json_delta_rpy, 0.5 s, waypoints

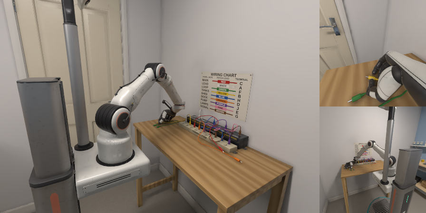R 556 484 4, -49 31 -82, 53 85 0, 7, tips 24 46 155, 25 87 157, 8 62 105, -14 57 94, -31 56 84. Base. Camera -81 -642 472, 48 84 -24, 87 -50 1

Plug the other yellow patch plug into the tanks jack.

{"arm": {"position": {"x": -0.9, "y": 0.1, "z": -9.0}, "rotation": {"roll": 0.1, "pitch": 0.0, "yaw": 0.0}, "grip": 0.04, "thumb": {"thumb_x": -0.2, "thumb_y": 2.5, "thumb_z": -0.2}, "index": {"index_x": -0.1, "index_y": -2.5, "index_z": 0.0}, "middle": {"middle_x": -0.2, "middle_y": 0.0, "middle_z": 0.1}, "little": {"little_x": 1.0, "little_y": -1.0, "little_z": 0.0}}, "base": {"forward": 0.0, "left": 0.1, "turn_left": 0.0}}
